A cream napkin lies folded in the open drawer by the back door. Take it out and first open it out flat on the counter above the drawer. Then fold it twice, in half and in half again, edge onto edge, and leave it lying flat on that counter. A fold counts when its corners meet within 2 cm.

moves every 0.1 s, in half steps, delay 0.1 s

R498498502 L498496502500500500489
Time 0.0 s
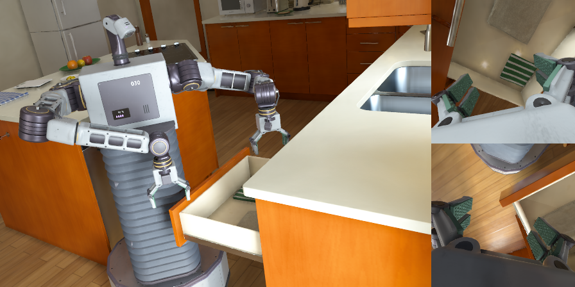C523 R432693594500600500598500519112e338599584 L529676638499600500402499481112e528635738

L494502496500492500500
L486512486500478500478
L480518480500470498500
R498496500 L478520478500466498488
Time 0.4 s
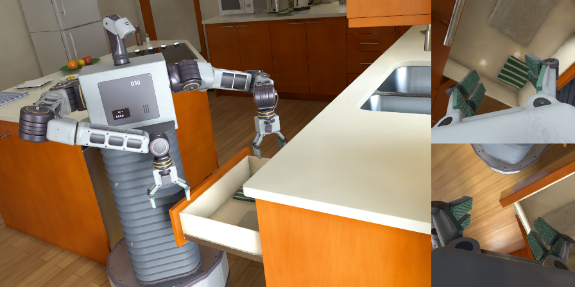C523 R432693594500600500598500519112e338599584 L527679636499600500405500468090e530635735

L478520476498464500500
L478520476498464500483
L478520476500466500500
R498498502 L478520474500466500484
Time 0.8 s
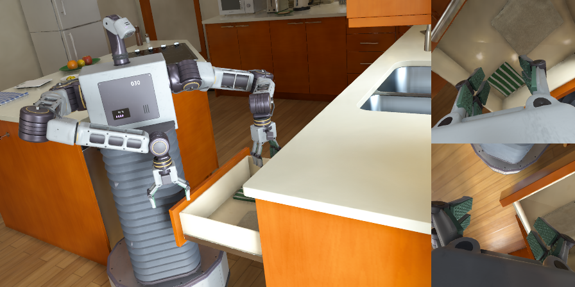C523 R432693594500600500598500519112e338599584 L522684630500600500417500444065e533633730

L480520476498464500500e520476470
L480520474498464500485e520476470
L480520474498466500500e519476464
L480518472498466500490
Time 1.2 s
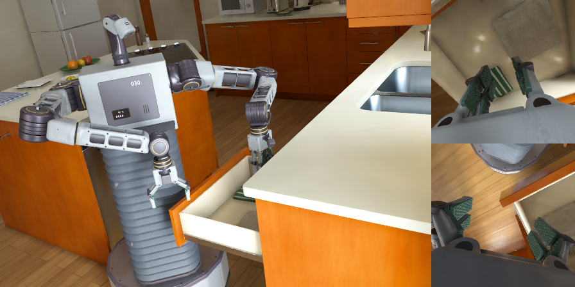C523 R432693594500600500598500519112e338599584 L518690624500600500435500424042e537628723

L480520472498470500500
L480522470498480500500
L480522468500486500500
L484518470500492500500
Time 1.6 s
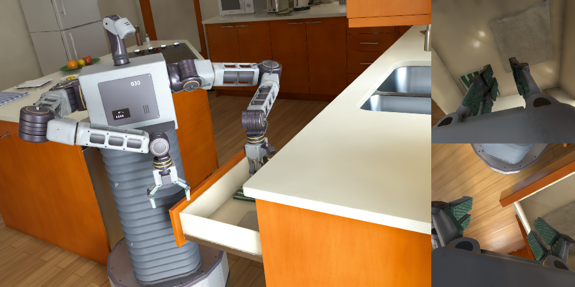C523 R432693594500600500598500519112e338599584 L514695618500600501449501414036e543616711

L488512476
L488512480
L488512480
L488512480
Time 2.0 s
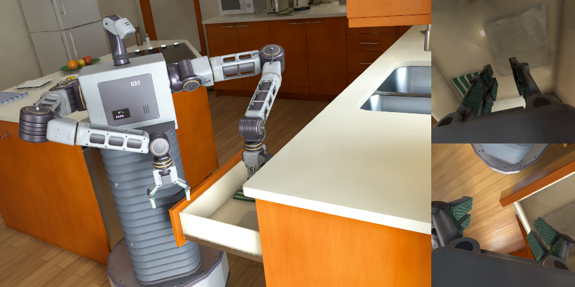C523 R432693594500600500598500519112e338599584 L512699613500600501450501413036e544598697

L488512480
L486512478
L484518468
L479526456
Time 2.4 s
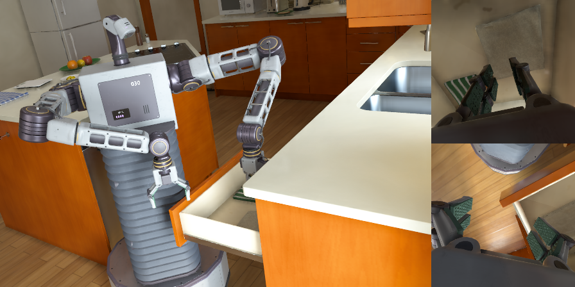C523 R432693594500600500598500519112e338599584 L510703607500600501450501413036e542590684

L477534446
L473540436
L471546426
L471544430e456510397
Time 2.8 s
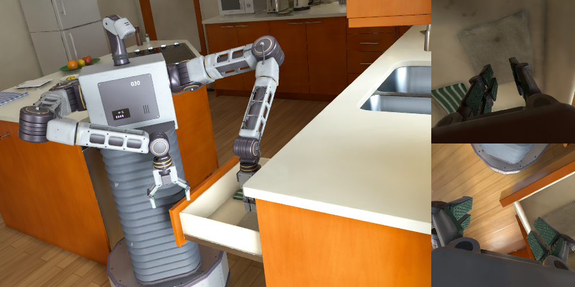C523 R432693594500600500598500519112e338599584 L505713593500600501450501413036e535588661

L475536444498500502500e449494407
L485520466e457486435
L494504486e478494468
hold
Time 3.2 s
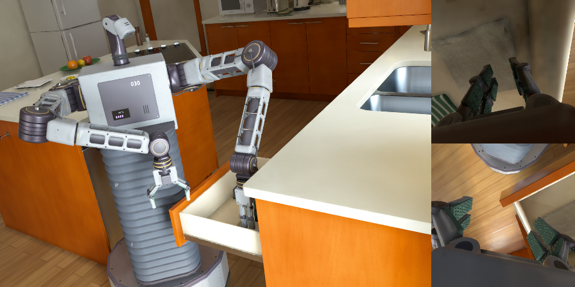C523 R432693594500600500598500519112e338599584 L502718585500600501450500413036e527586648

hold
hold
hold
hold
L498494504
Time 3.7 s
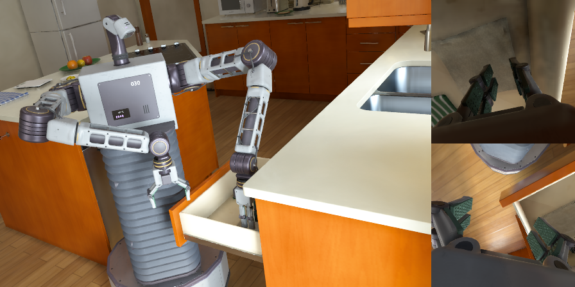C523 R432693594500600500598500519112e338599584 L502718585500600500450500413036e527586648

L498492504
hold
hold
hold
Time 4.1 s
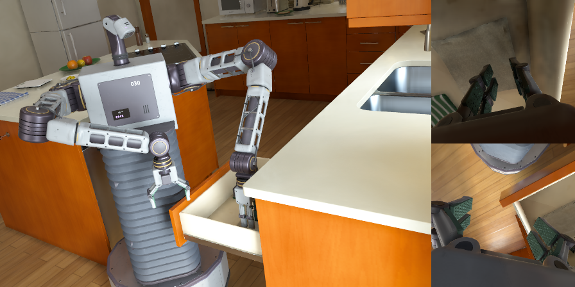C523 R432693594500600500598500519112e338599584 L502718585500600500450500413036e528585648

R498496502 L498500500
Re500506500 L498508502e498514496
Re496512500 L498516502e498524496
R498496500e494518500 L498524502e500534498
Re494518500 L498526500e500536498
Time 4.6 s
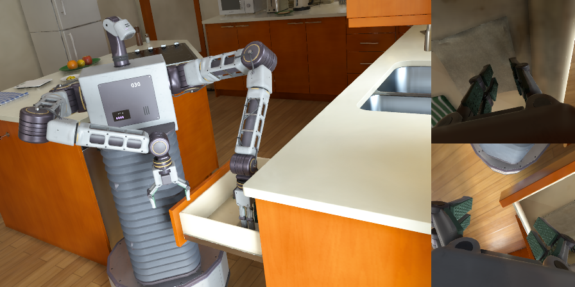C523 R432693594500600500598500519112e337601584 L502721585500600500450500413036e528589648

R498496500e496520502 L500530502e498538498
R498498502e496520502 L498526502e498534498
R498498502e498518500 L498520502e500526500
Re500510500 L498508500e500516498
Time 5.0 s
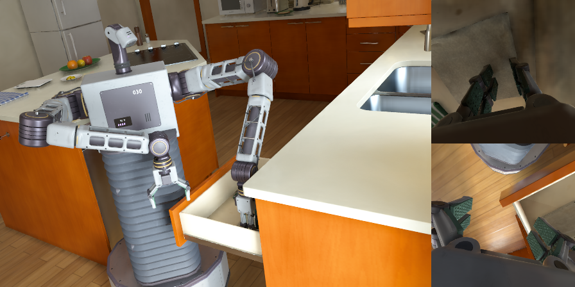C523 R432693594500600500598500519112e336605585 L501728585499600500450500413036e528596648

hold
hold
hold
hold
L498510502e488502482
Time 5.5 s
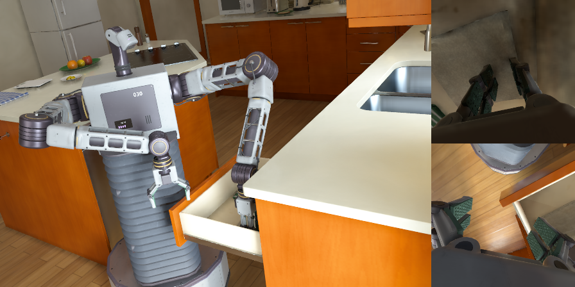C523 R432693594500600500598500519112e336605585 L502729585500600500450500413036e528597648

L498520500e478502468
L496524500e471494464
L496520500e469492464
L498510502e478496474
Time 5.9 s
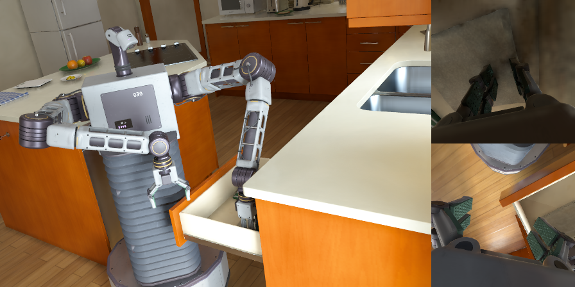C523 R432693594500600500598500519112e336605585 L501733585500600500450500413036e522595641

Le492502490
hold
hold
L498506500e486502482
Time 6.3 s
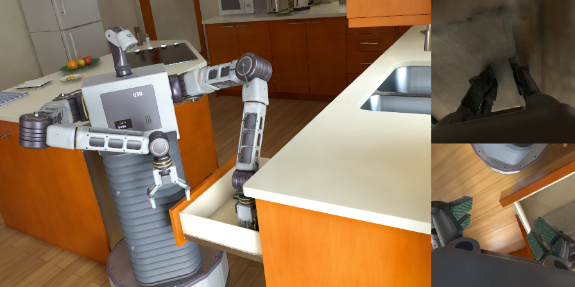C523 R432693594500600500598500519112e336605585 L501734585500600500450500413036e521595640

L498512500e474500470
L498514502e478500476
Le492510488
hold
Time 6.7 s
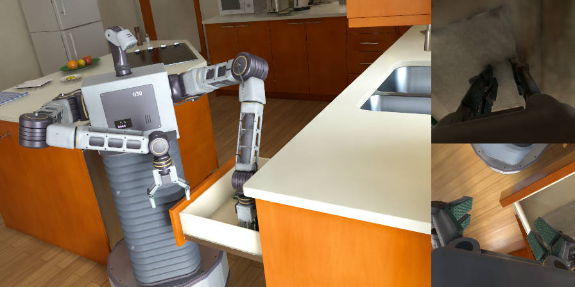C523 R432693594500600500598500519112e336605585 L501735585500600500450500413036e517593637

hold
L500508504
L500504504500500500490e508514504
L498504504500500500490e508514504
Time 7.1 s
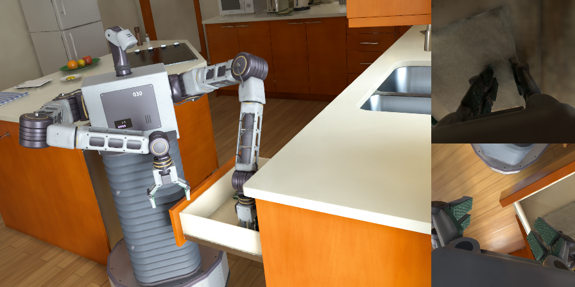C523 R432693594500600500598500519112e336605585 L501734585500600500450500413036e518593638

L498504502500500500490
L498504504500500500490
L498504504500500500490
L500504504500500500491
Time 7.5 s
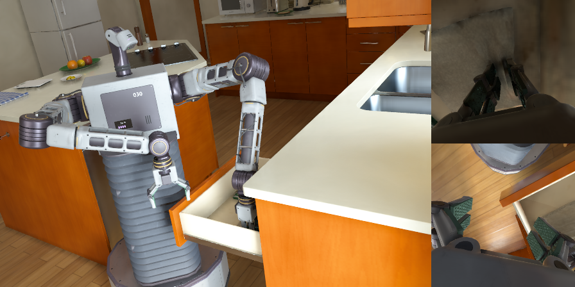C523 R432693594500600500598500519112e336605585 L501735584500600500450500413016e519593638

L500504504500500500492
hold
hold
hold
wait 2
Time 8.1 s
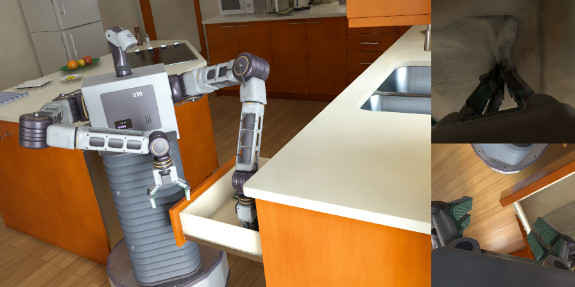C523 R432693594500600500598500519112e336605585 L501735584500600500450500413008e519593638

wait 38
L498500504
L496482508e512498514
L496462512e526494532
L496450512e531492540
L494454512e529496538
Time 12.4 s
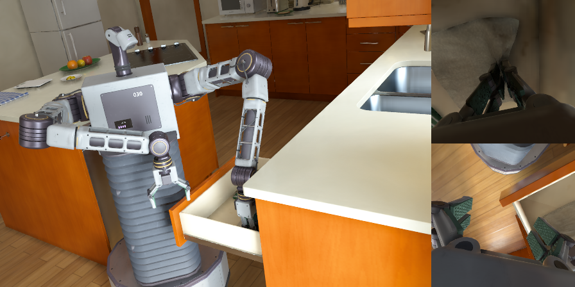C523 R432693594500600500598500519112e336605585 L501729586500600500450500413007e523591644

L496472506e516506520
L498488502e506506506
hold
hold
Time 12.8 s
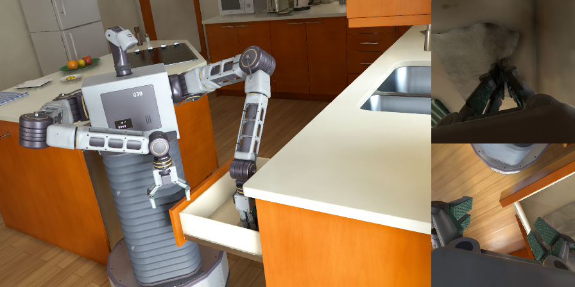C523 R432693594500600500598500519112e336605585 L500725587500600500450500413007e526591648

hold
R498496502
R498490502e502496500 L498490500e498498496
R498478502e502484500 L498478500e498486496
R498466502e502472500 L498464502e500472496
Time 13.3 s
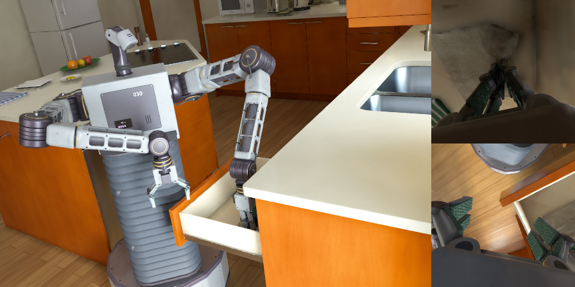C523 R432691594500600500598500519112e336603585 L500724587499600500450500413007e525589648

R498454502e502462500 L498452502e500462496
R498446502e500456500 L498446502e500456498
R498444500e500456500 L498444502e500456500
R498452500e502458500 L500450500e500460498
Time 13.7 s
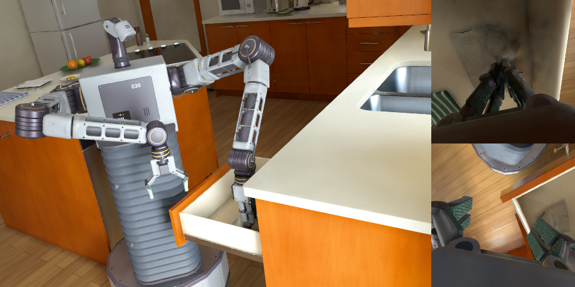C523 R432680594500600500598500519112e335593585 L500713587499600500450500413007e526579648

R498458502e502462500 L500456500e498464496
R498462502e502466500 L498460502e498468496
R498462502e502468500 L498462502e500470496
R498460502e502466500 L498460502e500468494
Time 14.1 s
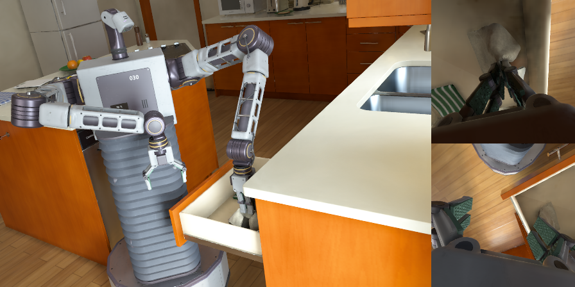C523 R432672594500600500598500519112e335585585 L500704587499600500450500413007e526571649

R498456502e502462500 L498456502e500464494
R498456502e502460500 L498454502e498462494
R498454502e502460500 L498452502e498462496
R498458502e502464500 L498458502e498466496
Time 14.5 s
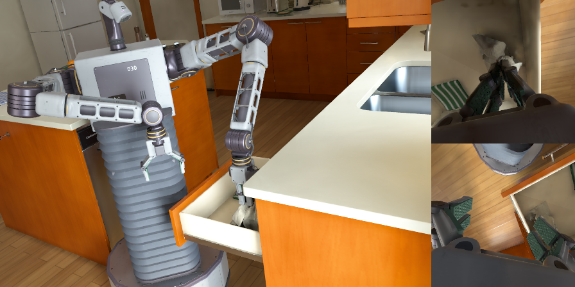C523 R432663594500600500598500519112e336576585 L500695587499600500450500413007e526561648

R498462502e502468500 L498462502e500470496
R498466500e504468500 L498464500e498470492
R498474500e504472498 L498472500e498474488
R498488502 L498486502
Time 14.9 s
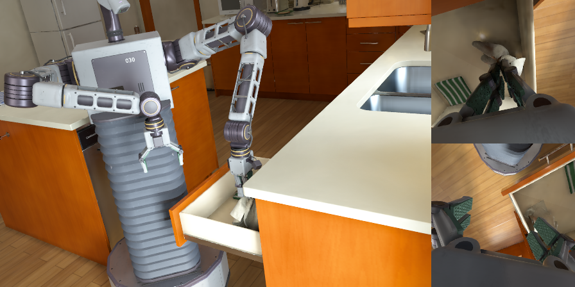C523 R432656594500600500598500519112e336568585 L500688587500600500450500413007e525554648

hold
hold
hold
L498494502
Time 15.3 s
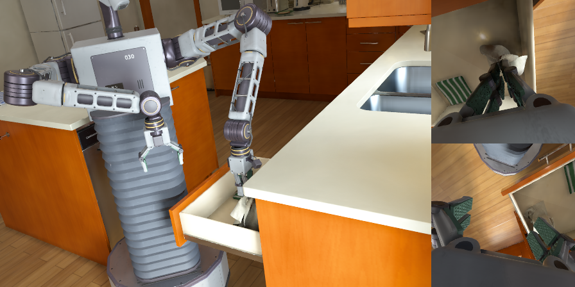C523 R432656594500600500598500519112e336568585 L501688587499600500450500413007e526554647

hold
hold
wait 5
L498474512500488498500
L498452522500474498500
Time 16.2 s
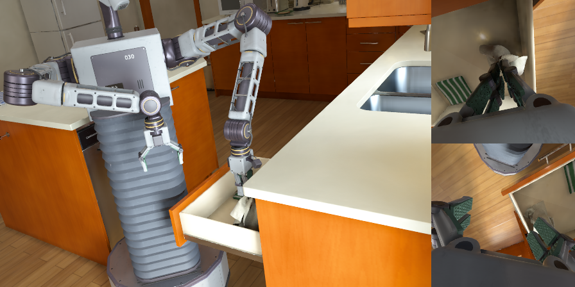C523 R432656594500600500598500519112e336568585 L501688587500600500451500413007e526552649

L498440526500466500500
L500440528500464500500
L504440526500462500500
L506440524500462500500
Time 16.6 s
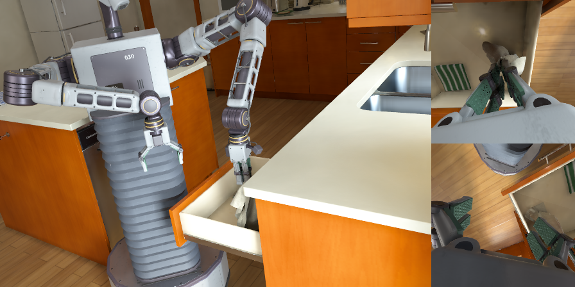C523 R432656594500600500598500519112e336568585 L501676593500600500475500403007e528544658

L508440522502464500500
L512442522502464498500e499470536
L516442522500464498500e497470538
L518440520500462500500
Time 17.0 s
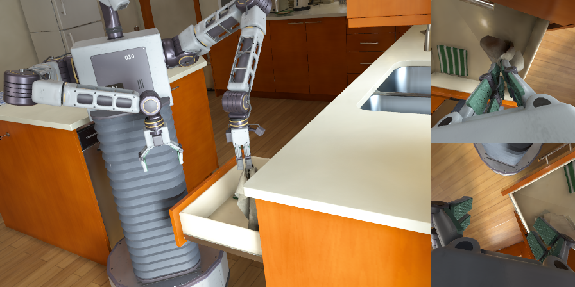C523 R432656594500600500598500519112e336568585 L503664597500600500502500400007e529537669

L522440518502462500500
L526442516502464500500
L528444516500464500495
L530444514500464498500
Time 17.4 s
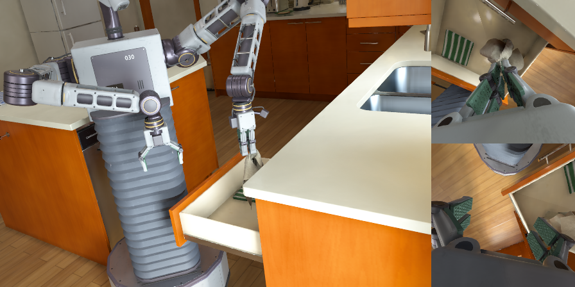C523 R432656594500600500598500519112e336568585 L508652600499600500530500405007e529532680

L532442514502462498500e490478530
L532442512502462500500e490478528
L532444512500464500500e490480528
L534446511500464498500
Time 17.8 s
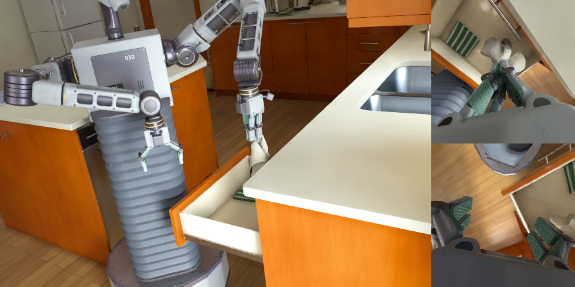C523 R432656594500600500598500519112e336568585 L516640603499600500555500417002e528528689

L536452507500464498500
L540460501502464500500
L552468491502470500500
L564478483500478500500
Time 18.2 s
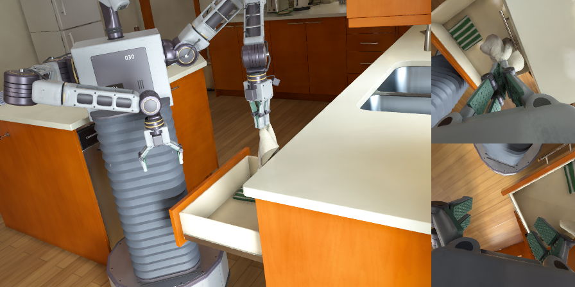C523 R432656594500600500598500519112e336568585 L525631603499600500575500434002e526525692

L578494469500484500500
L587510457500490498500
L585524451500494498500e515536438
L581530449498496498500e513538434
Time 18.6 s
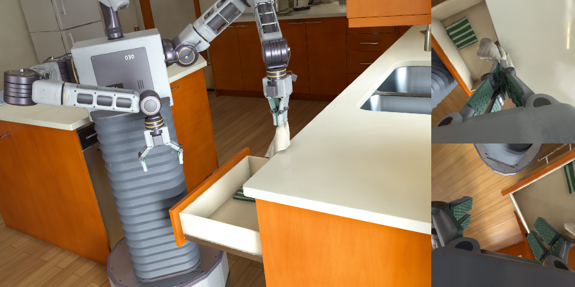C523 R432656594500600500598500519112e336568585 L543632596499600501582501443002e530532684

L573532451
L567534455e505540432
L563534455e499540428
L561532453e499546428
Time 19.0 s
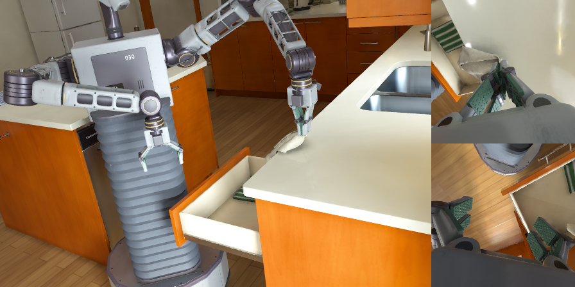C523 R432656594500600500598500519112e336568585 L559640585499600501583501444002e531540670

L557526457e499550434
L553522463e495548440
L545518467498500500500
L540512471
